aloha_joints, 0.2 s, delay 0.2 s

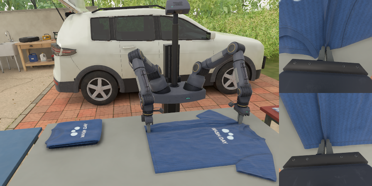R joints 19 47 5 91 -36 42 -78, 504 -311 14, 0 0 -100, 100 0 0, 4. L joints 16 47 1 90 -30 41 -83, 505 320 14, 0 0 -100, -100 -1 0, 4. Torso joints 529. Base. Camera 1630 -439 747, -92 7 -38, 9 99 -5
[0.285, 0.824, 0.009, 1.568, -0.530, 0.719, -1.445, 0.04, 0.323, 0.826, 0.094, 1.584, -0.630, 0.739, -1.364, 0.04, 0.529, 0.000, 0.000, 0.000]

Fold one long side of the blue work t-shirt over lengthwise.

[0.285, 0.805, 0.013, 1.575, -0.527, 0.733, -1.451, 0.00, 0.324, 0.808, 0.099, 1.590, -0.624, 0.754, -1.371, 0.00, 0.529, 0.000, 0.000, 0.000]
